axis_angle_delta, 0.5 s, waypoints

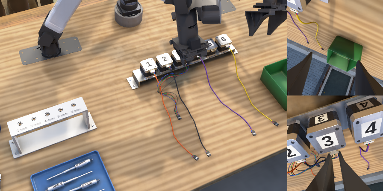R 310 68 77, 38 6 -92, 1 100 7, 13. L 310 326 115, 63 -20 -75, -1 96 -27, 75. Camera 948 -375 961, -52 25 -82, 38 93 5

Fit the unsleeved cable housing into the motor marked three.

right position: -0.3 0.0 0.0; rotation: 0.02 0.91 0.41 0.9; gripper: 0.3
left position: 0.0 0.0 0.0
